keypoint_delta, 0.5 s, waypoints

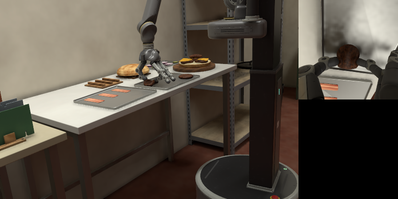R -19 375 1665, 0 100 0, 84 0 -55, 48, tips 0 -38 158, 30 122 159, 0 34 160, -30 125 157. Base. Camera 1252, -2 28 96, 100 8 0

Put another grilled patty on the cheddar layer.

R500500500509501494490501507t500505500i500499500m500491497r500496503 B500500500
